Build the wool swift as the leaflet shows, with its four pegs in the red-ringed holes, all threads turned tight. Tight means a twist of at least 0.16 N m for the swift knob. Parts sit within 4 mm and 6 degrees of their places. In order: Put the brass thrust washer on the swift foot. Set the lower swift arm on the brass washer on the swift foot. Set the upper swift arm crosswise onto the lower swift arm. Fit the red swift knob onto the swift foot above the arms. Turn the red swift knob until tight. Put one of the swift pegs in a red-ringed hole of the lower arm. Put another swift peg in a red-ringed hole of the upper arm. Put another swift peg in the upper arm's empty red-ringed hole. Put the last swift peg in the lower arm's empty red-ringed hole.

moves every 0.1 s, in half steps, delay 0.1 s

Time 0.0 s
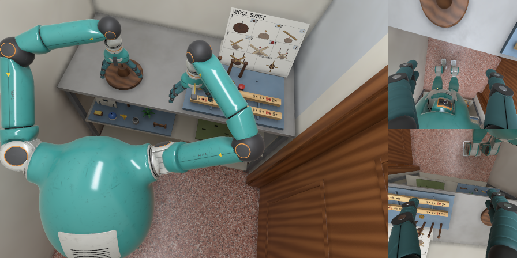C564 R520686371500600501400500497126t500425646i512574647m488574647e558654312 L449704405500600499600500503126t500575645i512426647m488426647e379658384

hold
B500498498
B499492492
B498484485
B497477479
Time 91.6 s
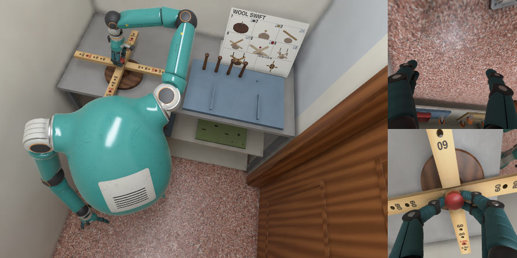C564 R437739456497600499458498409024t500481644i512523646m488521646e512672453 L395910273511596475598493516126t500575645i512426647m488426647e371787317

R504500500496600499500
R505500498498582499500
R503500499498558499500
R503500499498532499500
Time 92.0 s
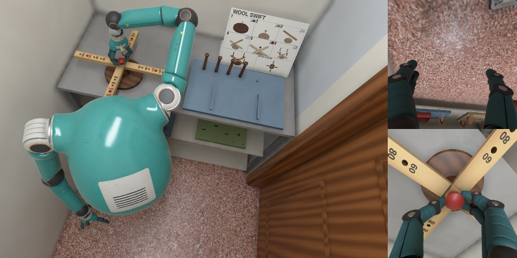C564 R437739456497600499411497454024t500481644i512523646m488522646e513668451 L395910273511596475598493516126t500575645i512426647m488426647e371787317

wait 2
Rt500521491i500481494m500482494
Rt500508497i500493498m500494498
Rt500499500i500501500m500501500
Rt500498500i500502500m500502500
Rt500497500i500502500m500502500
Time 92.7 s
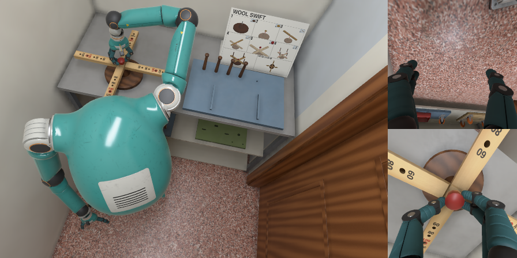C564 R437739456497600499407497463027t500480644i512525647m488523646e513668451 L395910273511596475598493516126t500575645i512426647m488426647e371787317

R500500500500490500500t500497500i500503500m500502500
R499500502502454501500m500502500e496500500
R497500501504418501500i500501500
R496498500504402501500i500499500
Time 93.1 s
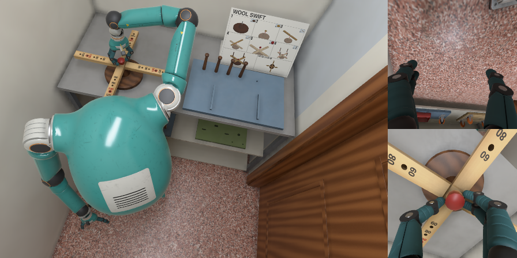C564 R438739456497600499414497449034t500477645i512528647m488527647e513668451 L395910273511596475598493516126t500575645i512426647m488426647e371787317

R496500500504398501500t500498500
R496500500504396501500t500497501
R496500500504396501500t500496501e496510505
R496498499502398501500
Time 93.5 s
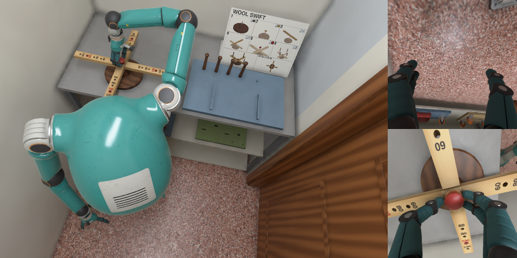C564 R437739456497600499473499404035t500475645i512528647m488527647e513672453 L395910273511596475598493516126t500575645i512426647m488426647e371787317

R497498497502398501500
R497500497504396501500
R499500497504396501500e496512505
R499500497504398501500
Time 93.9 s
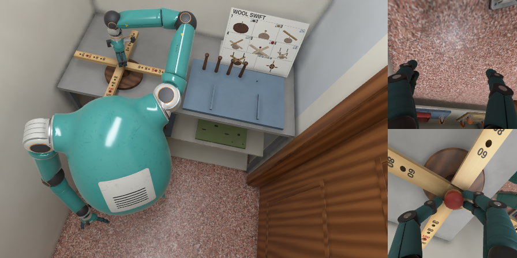C564 R436738456497600499548501412038t500472645i512528647m488527647e512675454 L395910273511596475598493516126t500575645i512426647m488426647e371787317

R499500497504398501500
R500502496502396501500e500512504
R501500496502396501500
R501498496504398501500
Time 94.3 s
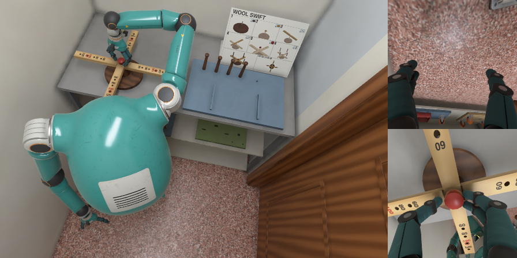C564 R436739455497600499596502472038t500472645i512528647m488527647e512678455 L395910273511596475598493516126t500575645i512426647m488426647e371787317

R501500496504398501500
R503500497504396501500e506510502
R503500499502396501500
R503500499502398501500
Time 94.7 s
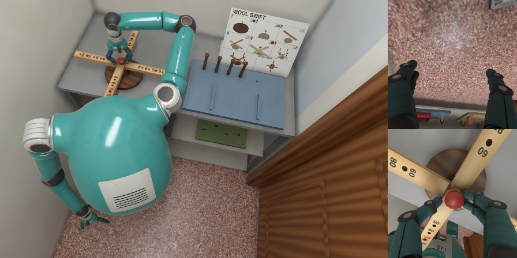C564 R436738454497600499588503547038t500472645i512528647m488527647e513681456 L395910273511596475598493516126t500575645i512426647m488426647e371787317

R503500499504398501500e504508501
R504500500504396501500
R504500500502396501500
R504500501502398501500
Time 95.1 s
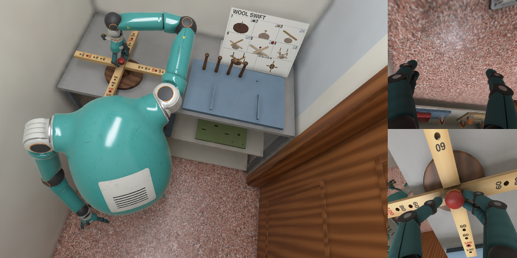C564 R437738454497600500530501595038t500472645i512528647m488527647e513683456 L395910273511596475598493516126t500575645i512426647m488426647e371787317

R503500503504398501500e504510501
R503500503504396501500
R501498503504396501500
R501500503502398501500e501510503
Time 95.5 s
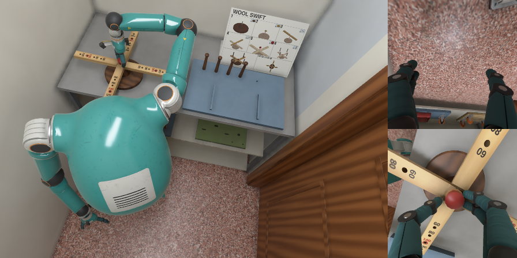C564 R438738455497600499454499589038t500472645i512528647m488527647e514686457 L395910273511596475598493516126t500575645i512426647m488426647e370787317

R500500504502400501500
R500500504502418501500
R499502502502442501500
R500500500502468501500
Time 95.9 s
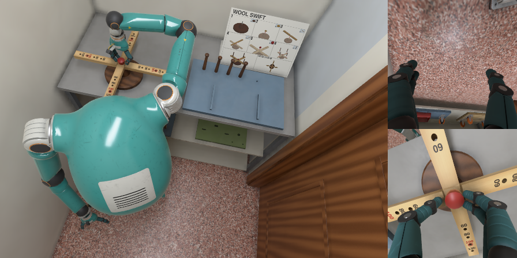C564 R438738455497600499407498537038t500472645i512528647m488527647e514689458 L395910273511596475598493516126t500575645i512426647m488426647e371787317

hold
hold
hold
Rt500505500i500491500m500492500
Ri500489500m500490500
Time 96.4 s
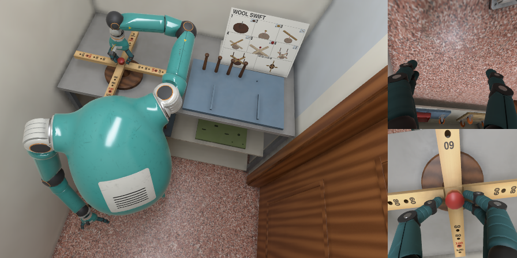C564 R438738455497600499403497524038t500472645i512528647m488527647e514689458 L395910273511596475598493516126t500575645i512426647m488426647e371787317

Rt500505500i500500499m500495500
R502500501501508498500t500505500i500502499m500501500
R503500499499544497500t500505500e501490498
R501500496496580499500t500505498i500492498m500493498
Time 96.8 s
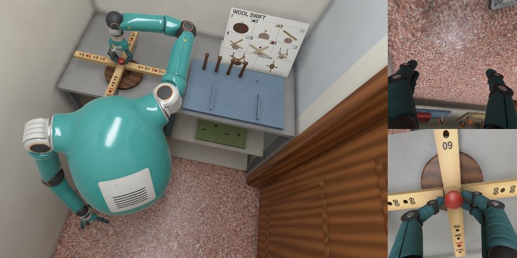C564 R438738455497600499404497526030t500478646i512526647m488523647e514689458 L395910273511596475598493516126t500575645i512426647m488426647e371787317

R500500496496596499500t500515493i500481495m500482494
R500500496498600499500t500525488i500474492m500474491e501486496
R498500495498600499500t500527486i500474491m500474490
R498498493496600499500t500528485i500474490m500475490
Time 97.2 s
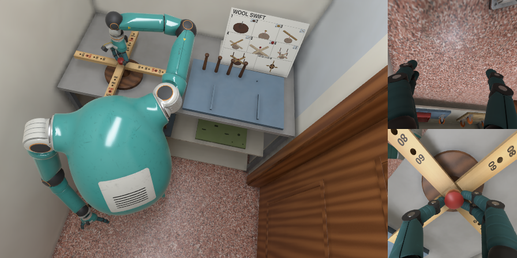C564 R438739455498600500441499580026t500480645i512524646m488521647e514687457 L395910273511596475598493516126t500575645i512426647m488426647e371787317

R498498495496600500500e497486497
R496498494496598500500
R495498496496600499500
R495498496496600499500e495482496
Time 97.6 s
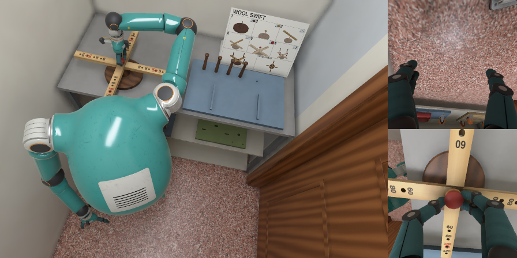C564 R437739454497600500512501599025t500480645i512523646m488521646e514684457 L395910273511596475598493516126t500575645i512426647m488426647e371787317

R494498498496600499500
R496498499496600500500
R496498500496600500500
R495500502496600500500
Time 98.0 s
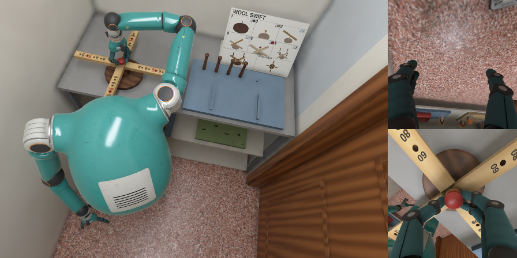C564 R437739454498600500577502564025t500480645i512523646m488521646e513681456 L395910273511596475598493516126t500575645i512426647m488426647e371787317

R495500502497600501500t500523489i500479493m500480493e500486496
R497498503497596501500t500521491i500481494m500482494
R497498503497578501500t500524489i500479493m500479493
R499500504497558501500m500480493
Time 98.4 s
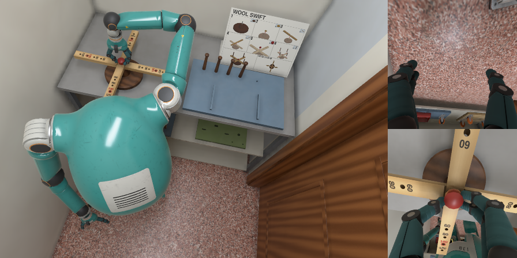C564 R436739455498600500600502496025t500479645i512523646m488521646e512679455 L395910273511596475598493516126t500575645i512426647m488426647e371787317

R499500502499532502500t500522490i500481494m500482493
Rt500525488i500479493m500479492
Rt500524489i500480493m500480493
Rt500520491i500482494m500483494
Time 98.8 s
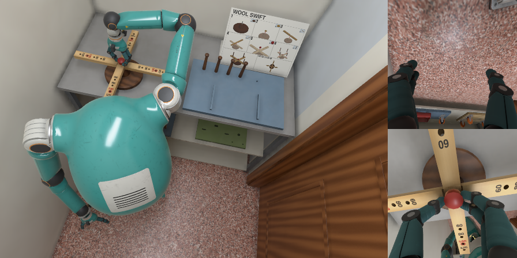C564 R436739455498600499595502469025t500479645i512523646m488521646e512678455 L395910273511596475598493516126t500575645i512426647m488426647e371787317

R499498502500506500500
R499500504500536500500t500522490i500481494m500482493e500486496
R499500504497566501500t500525488i500479493m500480492
R500500504497568501500t500528486i500477492m500477491
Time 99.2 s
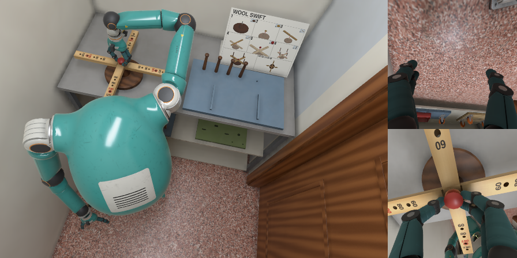C564 R436739455498600499591501458025t500479645i512523646m488521646e512677455 L395910273511596475598493516126t500575645i512426647m488426647e371787317

R500500504500552500500t500529485i500476491m500476490
R501500503500528500500
hold
hold
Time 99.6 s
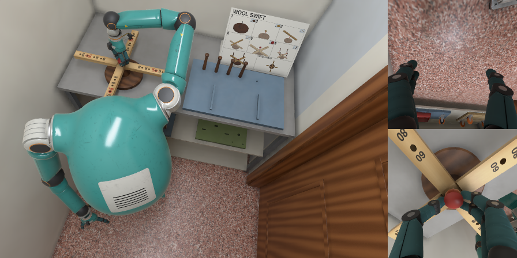C564 R436739455498600499570501428024t500480644i512523646m488520646e512676454 L395910273511596475598493516126t500575645i512426647m488426647e371787317

R501498503500520500500
R503498503500536500500
R503498503500528500500
hold
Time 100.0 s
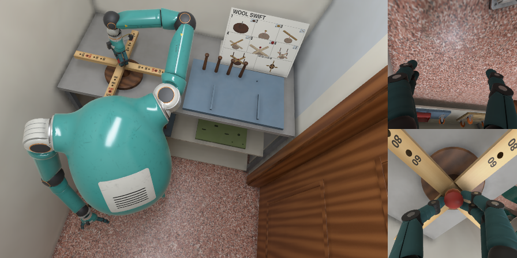C564 R436739455498600499560500420024t500480644i512523646m488519646e512675454 L395910273511596475598493516126t500575645i512426647m488426647e371787317

Ri500475491m500479492
hold
Rt500522490i500481494m500484494
Rt500508497i500493498m500494498
Rt500499500i500501500m500501500
Rt500498500i500502500m500502500
Rt500497500i500503500m500503500
Rt500497500i500503500m500504500
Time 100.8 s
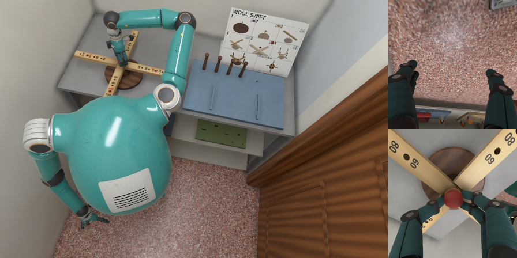C564 R436738456497600499556500417029t500477645i512525646m488521646e512675454 L395910273511596475598493516126t500575645i512426647m488426647e371787317

Rt500487500i500512500m500514500
R500496500t500482500i500516500m500523499
R500488500i500512500m500517500
R500476500m500508500
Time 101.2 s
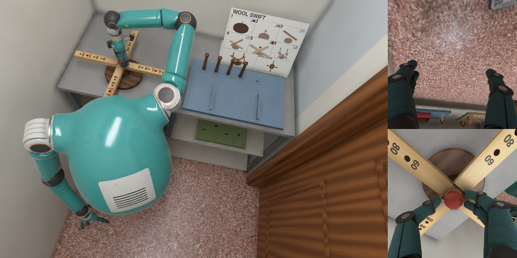C564 R436738456498600499555501417052t500466645i512535647m488534647e512675454 L395910273511596475598493516126t500575645i512426647m488426647e371787317

R502464501
R505448504500496500500t500498501i500501500
R515438510499492502500i500501500
R540454529499482504500e540490486
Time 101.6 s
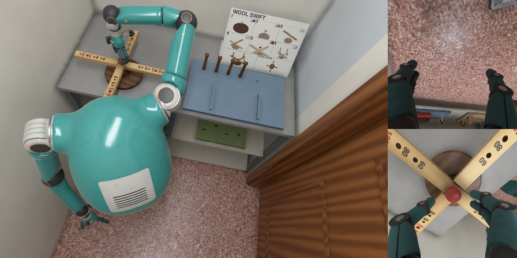C564 R436730456497600499556501417067t500458645i512541647m488542647e513672453 L395910273511596475598493516126t500575645i512426647m488426647e371787317

R564478549497470503500e560504485
R576492558496464505500
R580498559496462505500
R580500559497462503500
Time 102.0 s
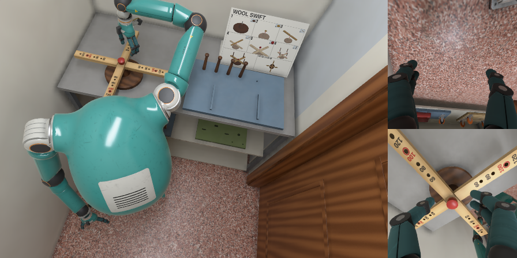C564 R449723465495600496571501430068t500457646i512542646m488542647e524673450 L395910273511596475598493516126t500575645i512426647m488426647e371787317

R580500559495464502500
R580500558495464502500
R581500556495462502500
R585500553495462502500e526510489
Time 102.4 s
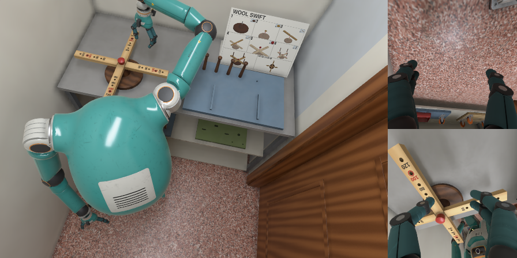C564 R467723478494599490588501452068t500457646i512542646m488542647e534678447 L395910273511596475598493516126t500575645i512426647m488426647e371787317

R586502549496462500500e522504487
R590500540496462500500
R593500530496462500500
R597502517494462500500
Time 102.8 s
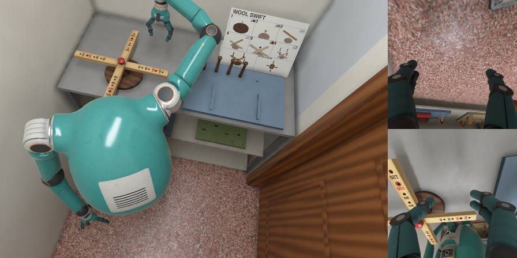C564 R486723488496599484598501479068t500457646i512542646m488542647e540680445 L395910273511596475598493516126t500575645i512426647m488426647e371787317

R598508502494462500500
R594516490494464500500
R591524482494464498500
R586536478494462498500
